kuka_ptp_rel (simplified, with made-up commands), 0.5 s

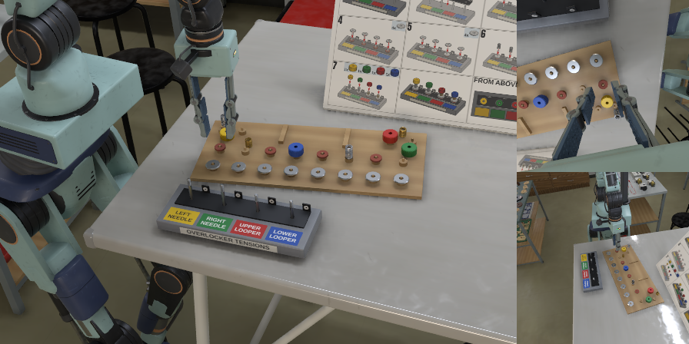R joints -5 5 3 131 0 44 -97, 356 45 70, 0 0 -100, -96 -27 0, 35. Torso joints 396. Base. Camera 1003 -885 870, -40 66 -63, 88 46 -8

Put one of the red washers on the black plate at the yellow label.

PTP_REL {A1 -0.02, A2 2.12, A3 0.02, A4 1.17, A5 -0.19, A6 -3.29, A7 0.19}
